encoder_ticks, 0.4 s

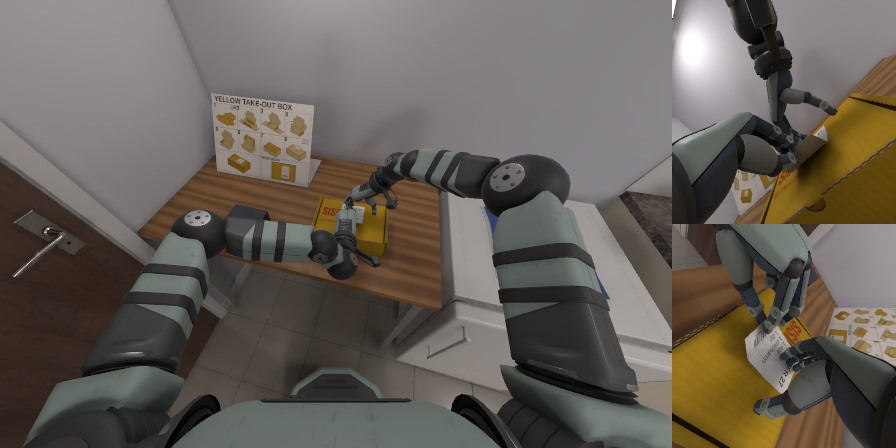R joints 112 11 31 65 6 -38 -80, 611 -85 93, 2 -14 -99, 26 96 -13, 63, tips 13 1 105, 18 77 105, 3 78 105, -11 77 102. L joints 85 11 74 103 38 85 -38, 555 -42 112, 64 -5 -77, -77 7 -64, 0, tips 12 -33 104, 20 -43 105, 5 -44 105, -9 -36 47. Torso joints 758. Base. Head 0 52. Camera 131 -1 635, 62 0 -79, 0 -100 0
3320,2169,2403,2793,2117,1611,1133,63,13,1,105,18,77,105,3,78,105,-11,77,102,3012,2178,2895,3225,2481,3012,1618,0,12,-33,104,20,-43,105,5,-44,105,-9,-36,47,758,0,0,2048,2048,2635

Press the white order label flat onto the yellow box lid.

3317,2166,2401,2792,2119,1611,1133,64,13,1,105,18,77,106,3,78,106,-10,77,103,3011,2179,2895,3225,2482,3012,1618,6,12,-28,104,20,-49,105,5,-50,105,-9,-36,48,758,0,0,2048,2047,2633
